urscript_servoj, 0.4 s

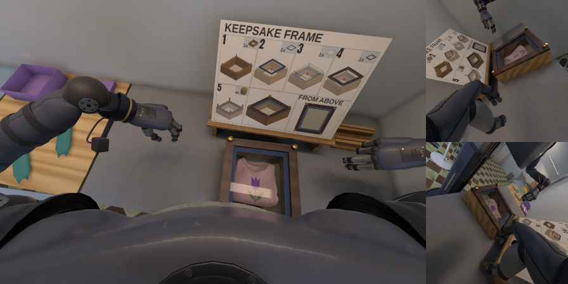R joints -41 45 54 121 103 -100 -97, 253 -419 953, 26 2 -97, -8 100 0, 50, tips 15 14 124, 24 79 126, 6 79 126, -10 40 66, -21 39 59. L joints 32 62 -44 136 80 -66 -21, 333 143 951, -1 0 -100, -15 99 0, 28, tips 15 -25 125, 23 -68 126, 6 -68 126, -10 -41 66, -21 -39 60. Torso joints 730. Base. Head 0 66. Camera 110 0 1418, 41 0 -91, 0 -100 0
servoj([-0.7167, 0.7863, 0.9452, 2.1123, 1.7990, -1.7422, -1.6961]) # right
rq_move(123) # right
set_thumb([0.015, 0.014, 0.124]) # right
set_index([0.024, 0.079, 0.126]) # right
set_middle([0.006, 0.079, 0.126]) # right
set_ring([-0.010, 0.040, 0.066]) # right
set_little([-0.021, 0.039, 0.059]) # right
servoj([0.5579, 1.0750, -0.7728, 2.3738, 1.4000, -1.1576, -0.3697]) # left
rq_move(181) # left
set_thumb([0.015, -0.025, 0.125]) # left
set_index([0.023, -0.068, 0.126]) # left
set_middle([0.006, -0.068, 0.126]) # left
set_ring([-0.010, -0.041, 0.066]) # left
set_little([-0.021, -0.039, 0.060]) # left
set_torso([0.730])
set_base([0.000, 0.000, 0.0000])
set_head([-0.0012, 1.1510])

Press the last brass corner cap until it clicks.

halt
